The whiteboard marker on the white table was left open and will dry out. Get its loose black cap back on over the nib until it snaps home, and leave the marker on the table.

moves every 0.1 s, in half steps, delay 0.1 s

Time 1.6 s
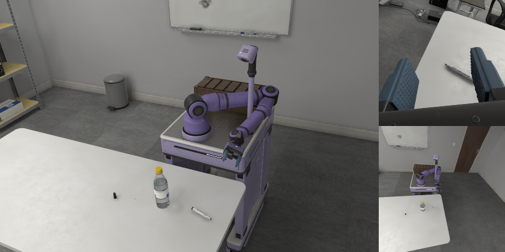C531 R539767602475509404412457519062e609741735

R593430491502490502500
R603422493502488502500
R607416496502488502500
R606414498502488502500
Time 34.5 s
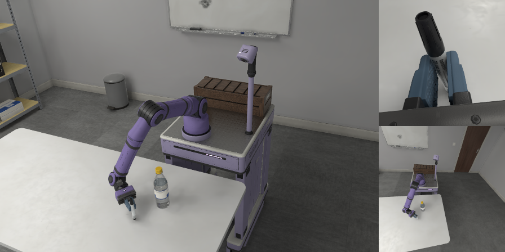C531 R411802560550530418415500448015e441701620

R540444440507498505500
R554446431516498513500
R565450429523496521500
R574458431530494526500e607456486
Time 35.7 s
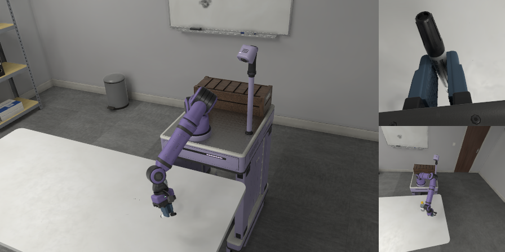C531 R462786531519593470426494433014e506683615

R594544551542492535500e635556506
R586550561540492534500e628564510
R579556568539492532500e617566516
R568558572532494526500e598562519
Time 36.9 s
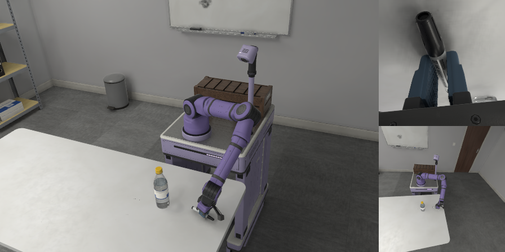C531 R499819563477595520435501424014e559711623

hold
hold
hold
R500498502500500500525
hold
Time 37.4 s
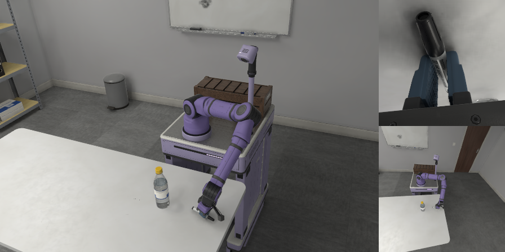C531 R499820563477595520435501424014e559711623

hold
hold
R500498502
hold
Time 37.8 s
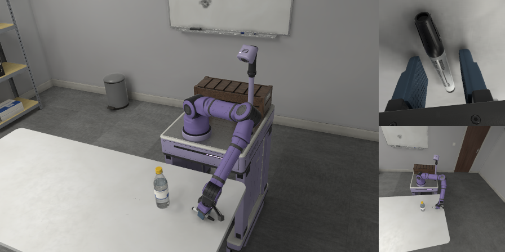C531 R499820563477595520435501424039e559711623

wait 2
R500480502
R500460502
R502438500
R502426498e506460522
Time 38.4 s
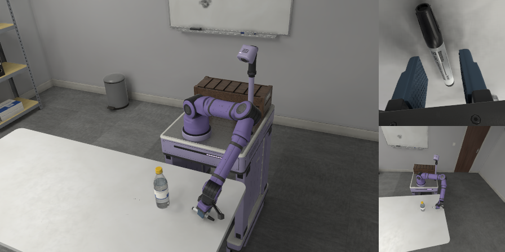C531 R499816563477595520435501424039e559709624

R504424499e506462522
R504428499e502462521
R504434499e501466518
R502446498
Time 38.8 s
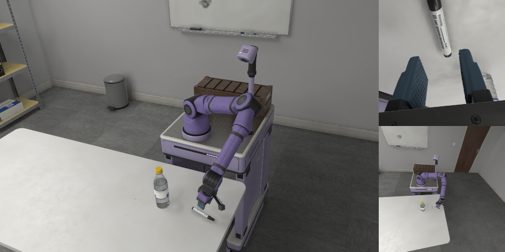C531 R500800563477595520435501424039e560700629

R504458499
R502470498
R502482500
hold
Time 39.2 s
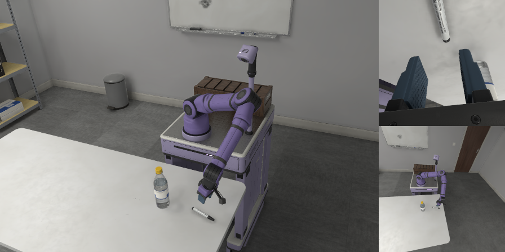C531 R500791562477595520435500424039e560695632

hold
hold
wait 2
R497498504
hold
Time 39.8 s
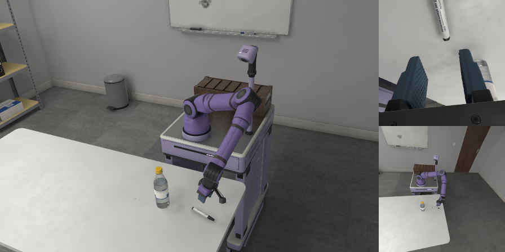C531 R501791562477595520435501424039e560695632

R500498502
hold
hold
hold
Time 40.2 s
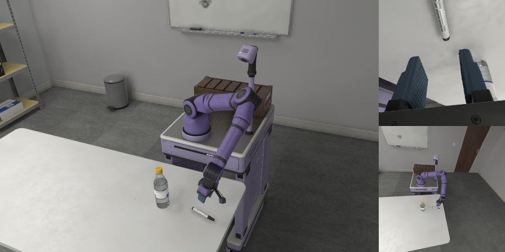C531 R500791562477595520435501424039e560695632

hold
hold
hold
hold
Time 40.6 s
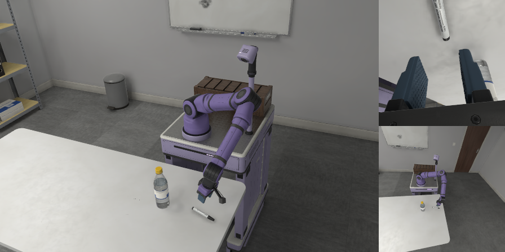C531 R500791562477595520435501424039e560695632

done
